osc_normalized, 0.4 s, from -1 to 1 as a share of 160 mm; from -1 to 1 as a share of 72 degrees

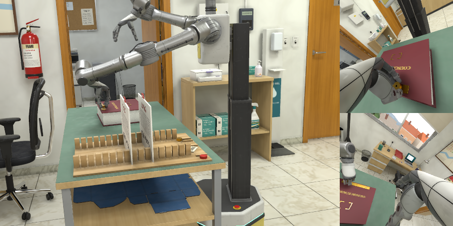R 556 77 1284, 0 0 -100, 100 0 0, 104, tips 9 -10 133, 25 112 135, 7 113 135, -11 113 131. L 656 344 947, 1 -1 -100, 51 86 -1, 17, tips 16 -33 133, 25 -64 135, 7 -68 135, -11 -43 66. Base. Camera 210 2231 1333, 5 -97 -23, -100 -4 -3

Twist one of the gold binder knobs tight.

[0.004, -0.005, -0.002, 0.000, 0.000, 0.000, -1.00, 0.000, 0.000, 0.000, 0.000, 0.000, 0.000, 0.000, 0.000, 0.000, 0.000, 0.000, 0.000, 0.017, -0.001, -0.003, -0.002, 0.001, -0.649, 0.97, 0.001, -0.019, -0.002, -0.001, 0.012, -0.005, -0.001, 0.008, 0.000, 0.000, -0.012, -0.029, -0.001, 0.000, 0.001]
